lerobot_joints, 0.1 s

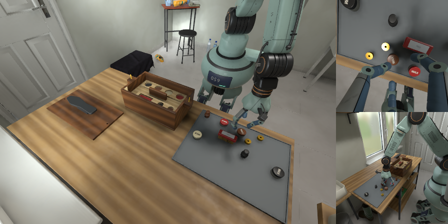R joints -27 27 118 -3 22 130, 381 217 81, 6 8 -99, -19 -98 -9, 61, tips 0 -10 147, 47 27 147, -44 25 147. Torso joints 268. Base. Camera 888 145 561, -59 -36 -72, -53 85 1
{"j1.pos": -26.7, "j2.pos": 27.2, "j3.pos": 117.5, "j4.pos": -2.8, "j5.pos": 22.5, "j6.pos": 129.9, "grip.pos": 43, "thumb_x.pos": 0.0, "thumb_y.pos": -10.1, "thumb_z.pos": 147.0, "index_x.pos": 46.8, "index_y.pos": 27.3, "index_z.pos": 146.9, "middle_x.pos": -43.7, "middle_y.pos": 25.4, "middle_z.pos": 146.5, "t1.pos": 267.8, "forward.pos": 0.0, "left.pos": 0.0, "turn_left.pos": 0.0}

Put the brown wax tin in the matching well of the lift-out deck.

{"j1.pos": -26.7, "j2.pos": 27.7, "j3.pos": 117.6, "j4.pos": -2.8, "j5.pos": 21.9, "j6.pos": 129.8, "grip.pos": 41, "thumb_x.pos": 0.0, "thumb_y.pos": -20.5, "thumb_z.pos": 146.5, "index_x.pos": 38.0, "index_y.pos": 21.9, "index_z.pos": 146.4, "middle_x.pos": -36.4, "middle_y.pos": 21.0, "middle_z.pos": 146.5, "t1.pos": 267.8, "forward.pos": -0.1, "left.pos": 0.1, "turn_left.pos": 0.0}
